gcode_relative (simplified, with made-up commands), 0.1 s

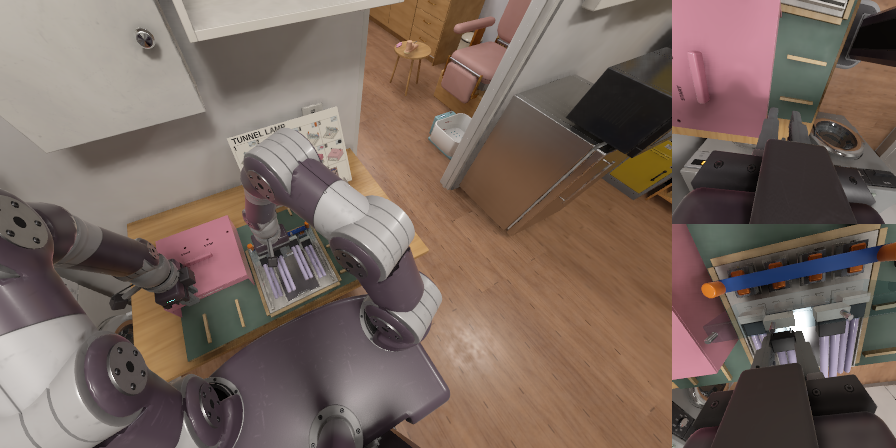R 402 -25 104, 0 0 -100, -1 -100 0, 31. L 351 213 178, 0 0 -100, -100 1 0, 18. Base. Camera 5 -31 830, 48 -25 -84, -45 -89 0

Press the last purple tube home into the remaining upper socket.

T1 G91 G1 X-0.1 Y-1.2 Z0.2 A0.0 B0.0 C0.0 S0.0
